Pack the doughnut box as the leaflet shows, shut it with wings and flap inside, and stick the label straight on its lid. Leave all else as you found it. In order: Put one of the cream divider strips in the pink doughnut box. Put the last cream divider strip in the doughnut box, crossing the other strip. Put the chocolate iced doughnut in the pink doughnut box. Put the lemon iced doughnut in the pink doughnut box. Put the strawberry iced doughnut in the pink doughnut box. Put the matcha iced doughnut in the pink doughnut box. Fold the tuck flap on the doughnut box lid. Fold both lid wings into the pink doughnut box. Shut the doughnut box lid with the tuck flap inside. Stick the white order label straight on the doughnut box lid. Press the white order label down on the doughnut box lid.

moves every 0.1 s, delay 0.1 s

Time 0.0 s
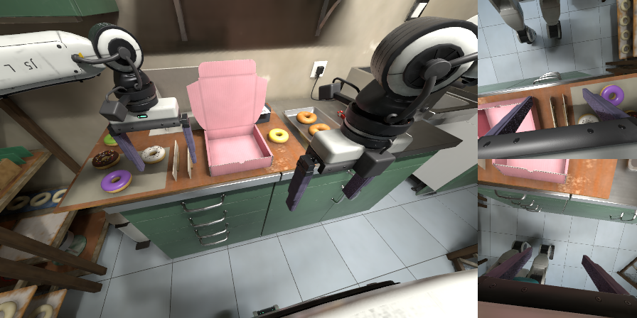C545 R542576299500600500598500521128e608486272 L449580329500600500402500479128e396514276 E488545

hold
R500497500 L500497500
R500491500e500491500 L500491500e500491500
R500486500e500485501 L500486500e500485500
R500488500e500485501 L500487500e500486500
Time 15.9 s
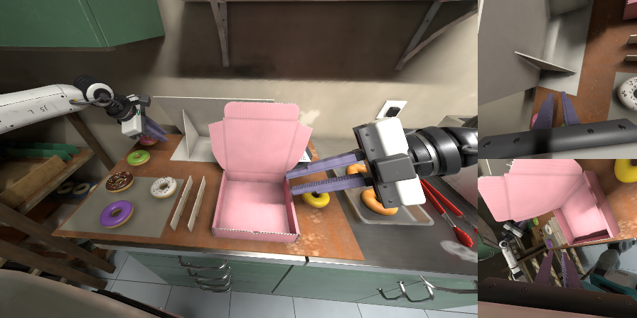C542 R522561305416550519530573439022e626547237 L425589384519584550517547414020e373531286 E516542

R489498503489507523500 L537502455500536524500
R494498502493504514500 L537503455499536524500e510488512
R496499501496502507500e500504497 L536505456498537524500
R498500500498501503500 L535508457497538524500
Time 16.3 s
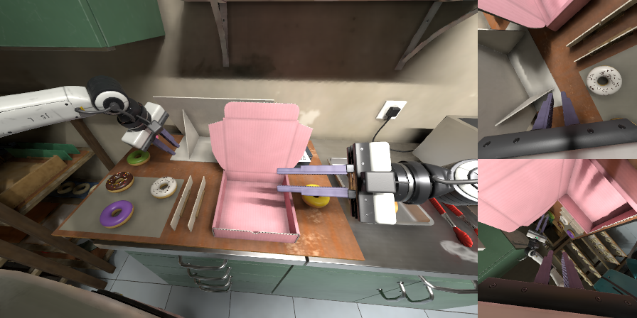C542 R517560306405522524497565425022e626557231 L441590364513589543454544423020e375528288 E516542

R499499500500500501500 L534512458496539522500
R500500500 L532515459495539520500
L529517461494538518500
L526519466494536514500
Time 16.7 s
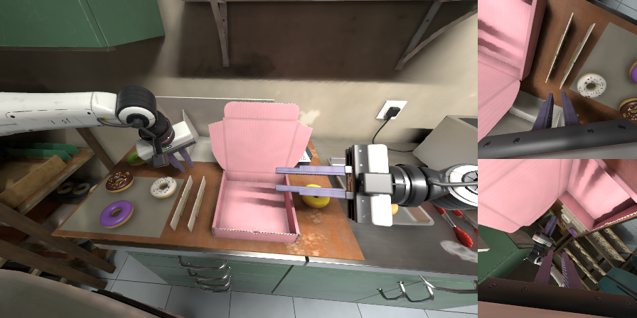C542 R516560306405520524494564424022e626557231 L456594346504594534408518464020e383523297 E516542

L519516475495527509500
L511511485497517505500
L506506492499509502500
L503503496499504501500
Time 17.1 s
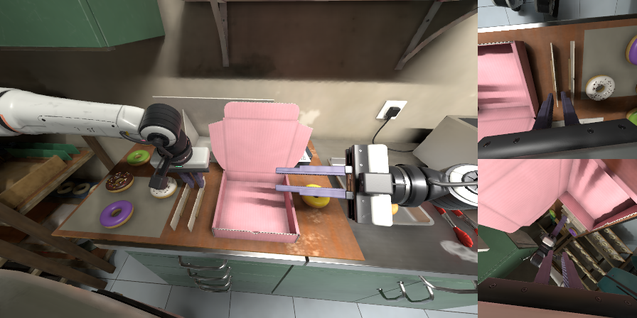C542 R516560306405520524494564424022e626557231 L464601335502596527400501504020e390522303 E516542

hold
hold
hold
L500504501
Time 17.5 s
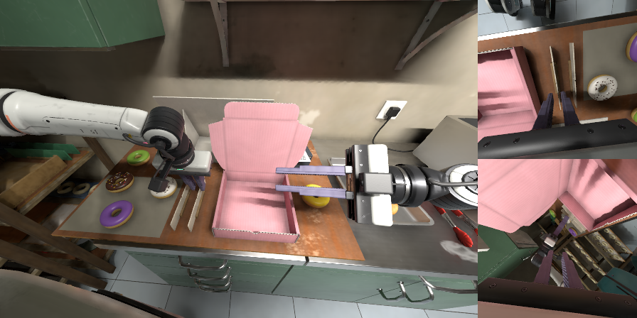C542 R517560306405520524494564424022e626557231 L465602333502597526400500508020e391522304 E516542

L500509500
L500515500500501499500
L499519500e501506501
L499518500500501500500e502503502
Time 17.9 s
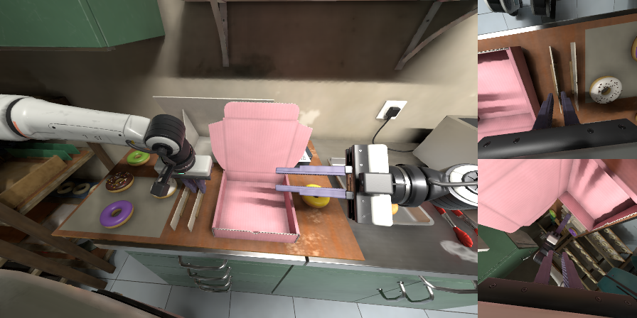C542 R517560306405520524494564424022e626557231 L465607334503597526400500508020e391524304 E516542

L500512500
hold
hold
hold
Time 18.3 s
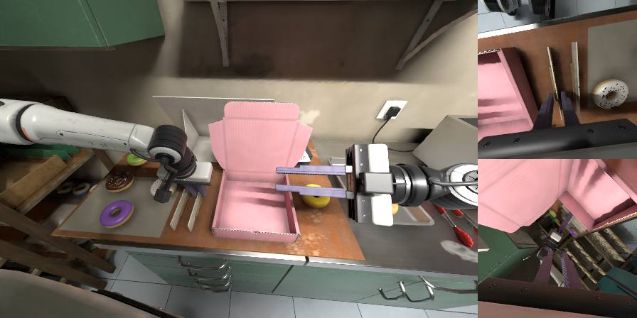C542 R517560306405520524494564424022e626557231 L465611334503596526400500509020e392525305 E516542

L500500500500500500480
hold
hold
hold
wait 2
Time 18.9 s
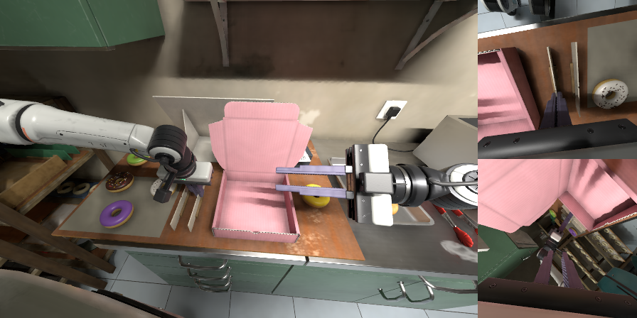C542 R517560306405520524494564424022e626557231 L465611334503596526400500509002e392525305 E516542

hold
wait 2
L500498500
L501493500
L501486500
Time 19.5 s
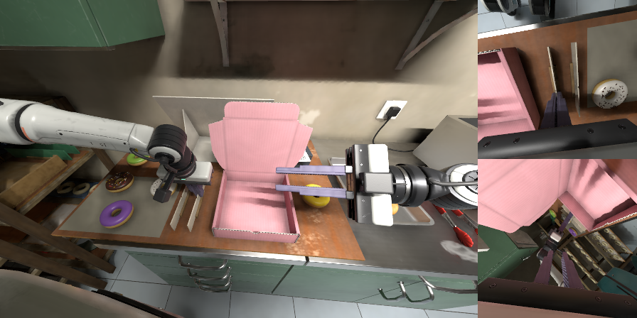C542 R517560306405520524494564424022e626557231 L465610334502597526400500509001e392525305 E516542

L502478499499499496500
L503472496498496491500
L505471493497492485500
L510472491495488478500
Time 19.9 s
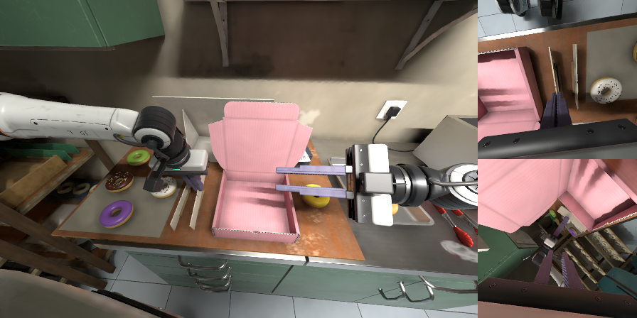C542 R517560306405520524494564424022e626557231 L466600332510596525401510505002e388523301 E516542

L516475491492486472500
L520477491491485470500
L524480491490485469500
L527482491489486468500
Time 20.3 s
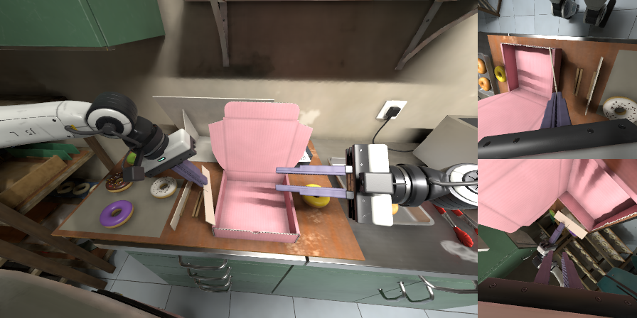C542 R517560306405520524494564424022e626557231 L473589328544587520414548481001e375528288 E516542

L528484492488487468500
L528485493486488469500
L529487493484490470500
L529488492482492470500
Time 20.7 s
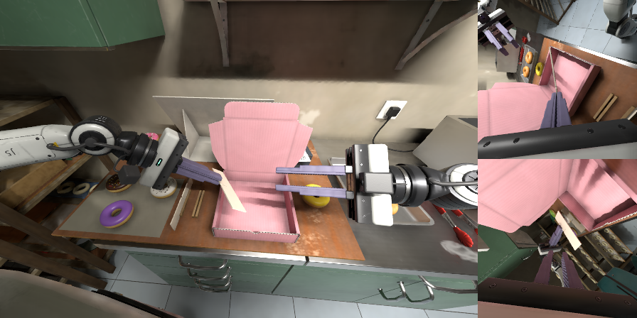C542 R517560306405520524494564424022e626557231 L486582325577562516450574454001e368535278 E516542

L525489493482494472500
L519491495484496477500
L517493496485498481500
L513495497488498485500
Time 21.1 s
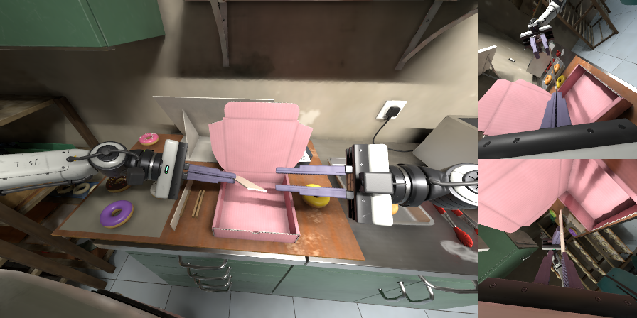C542 R517560306405520524494564424022e626557231 L496578322594533511483571432001e368538278 E516542

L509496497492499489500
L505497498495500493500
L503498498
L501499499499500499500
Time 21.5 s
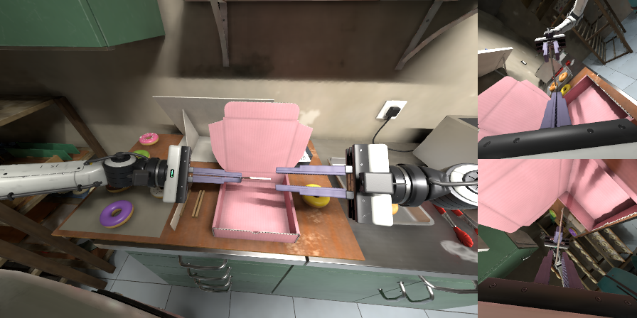C542 R517560306405520524494564424022e626557231 L499576321597520509494565424001e370542280 E516542

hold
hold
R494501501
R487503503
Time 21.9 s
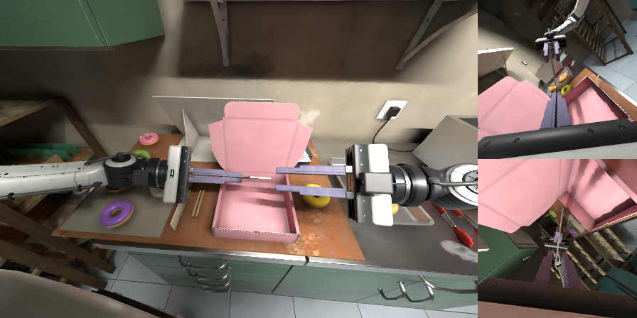C542 R516560306405520524494564424022e626557231 L499576321598520509494564424001e370542280 E516542

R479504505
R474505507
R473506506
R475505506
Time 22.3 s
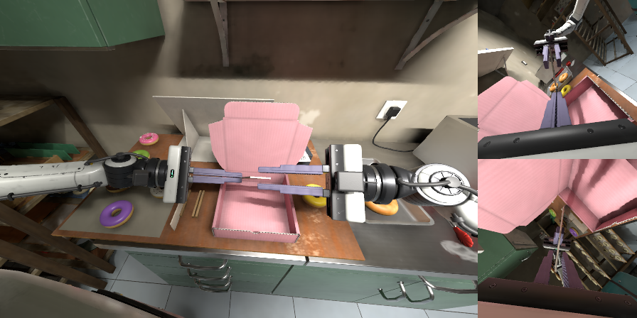C542 R506562309405520524494564424022e623559238 L499576321598520509494564424001e370542280 E516542

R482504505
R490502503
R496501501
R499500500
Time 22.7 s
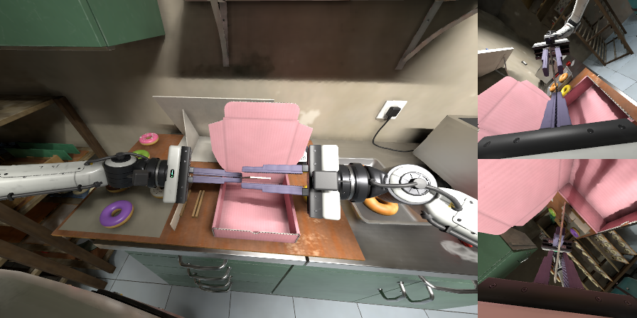C542 R500563310405520524494564424022e620560244 L499576321598520509494564424001e370542280 E516542

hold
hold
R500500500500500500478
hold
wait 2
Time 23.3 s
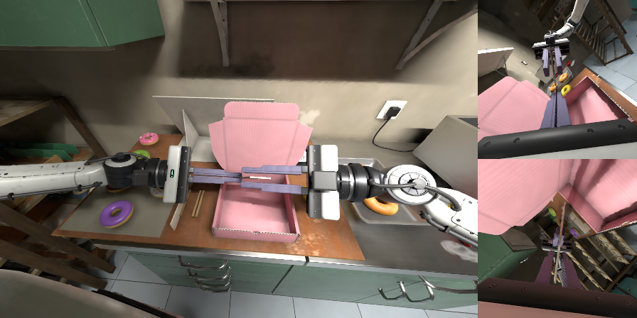C542 R500563310405520524494564424008e619560245 L499576321598520509494564424001e370542280 E516542

hold
hold
hold
hold
L500500500500500500519
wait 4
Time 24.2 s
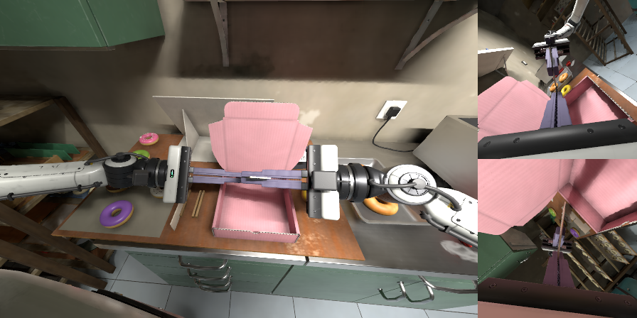C542 R500563310405520524494564424002e619560245 L499576321598520509494564424013e370542280 E516542

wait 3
L499500500
L496499499
L489498499500501501500
R501500500 L481498499501502504500
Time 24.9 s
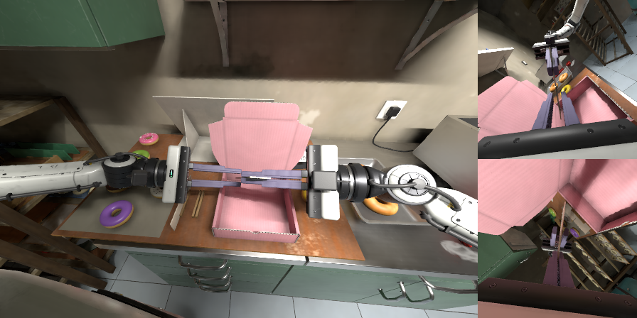C542 R500563310405520524494564424002e619560245 L498576321598520509494564424020e369542280 E516542

R502502502503500496500 L474500501504504509500
R505504504507500490500 L470504504507507516500
R509506504511499482500e505469507 L468509509508511523500
R513509504514497475500e505460509 L467514515508514527500
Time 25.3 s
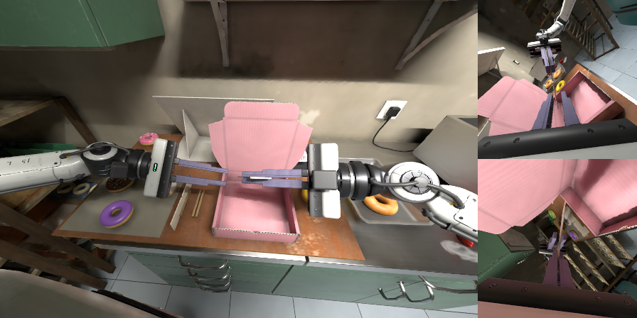C542 R500564311406523525497567426002e620557246 L490576321596529506484566427020e366538273 E516542

R515510503516495471500 L466517521508517528500
R516511500515494470500 L466518525507520528500
R517511496513492469500 L467519526505523527500
R518510494511490468500 L468520525503524526500
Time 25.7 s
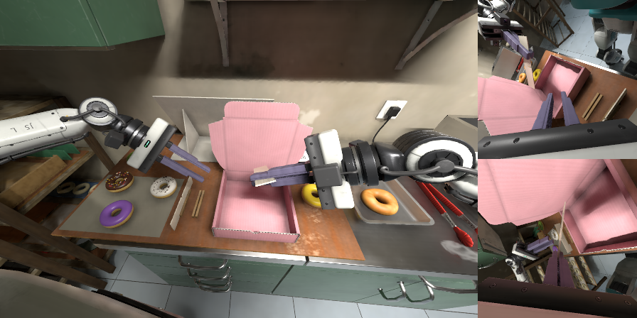C542 R507568312421555528533577445002e621541250 L473583330573568490439558446020e371536283 E516542

R518509492510489468500 L471521523501525526500
R519509491508488468500 L474523521500526525500
R520509492506487468500 L478524517498526523500
R520508494504487468500e474465521 L483523513496525522500
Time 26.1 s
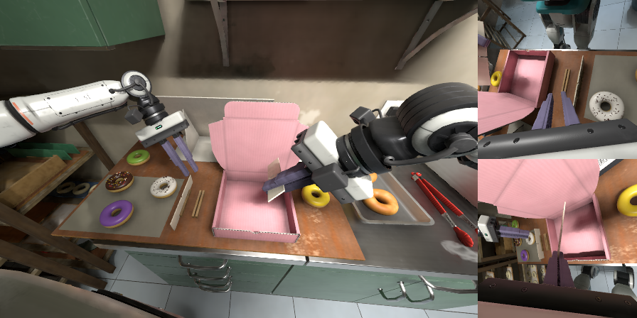C542 R515572309450582528574557465002e615527257 L459592340535589471407529477020e387534302 E516542

R519507497503487469500 L488519508496521518500
R519506501502487471500 L493513504497514512500
R516504502501489476500 L497508501498508507500
R511502503500493484500 L499504500499504503500
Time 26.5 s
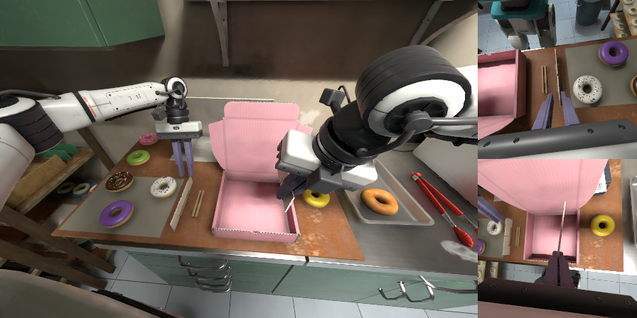C542 R522576307482595526596523482002e604514266 L454599344503592461400505503020e404534313 E516542

R506501502500497491500 L500502500500502501500
R503501501500498495500
L501500500
hold
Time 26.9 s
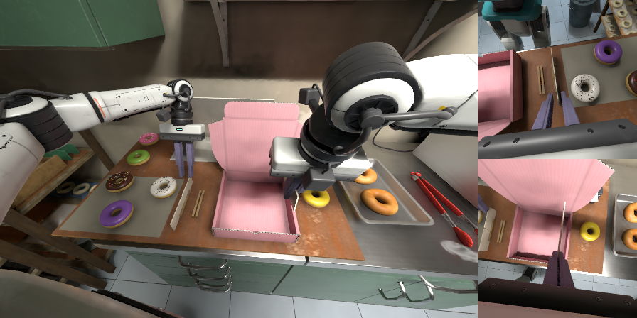C542 R527577308502597526600500492002e598510269 L453601345497591460400500508020e407534315 E516542

hold
hold
L500504500
L500510500
L500517500
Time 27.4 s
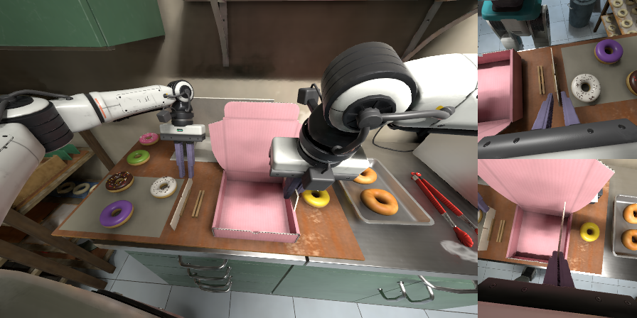C542 R527576308502597526600500492002e598510269 L453602345497591460400500508020e407534315 E516542

L501521500
L500517500499500501500
L500511501
L500506501
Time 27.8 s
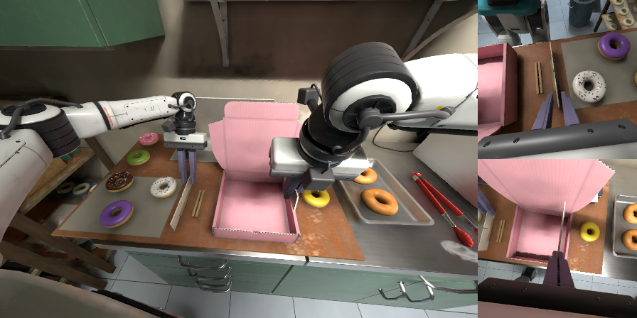C542 R527576308502597526600500492002e598510269 L453610345496591459400500508020e408538315 E516542

L500503500
hold
hold
L500500500500500500480
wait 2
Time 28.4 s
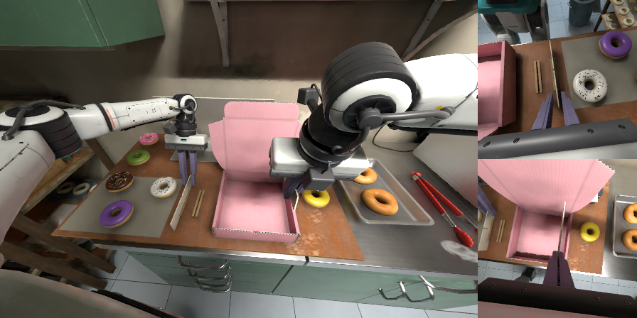C542 R527576308502597526600500492002e598510269 L453611345496591459400499508020e408538315 E516542

hold
hold
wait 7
L500499500
L500496500
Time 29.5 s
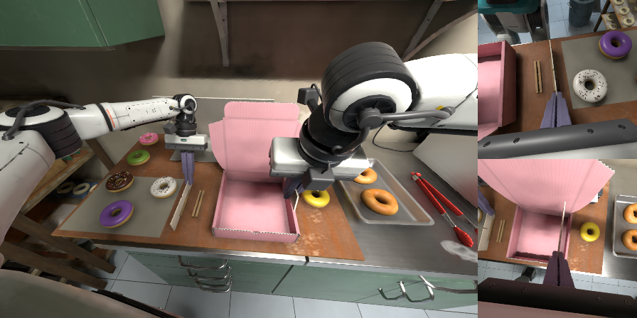C542 R527576308502597526600500492002e598510269 L453611345496591459400499508002e408538315 E516542

L500492500
L500484499501499499500
L500476498501498498500e493487497
L502471493502493496500
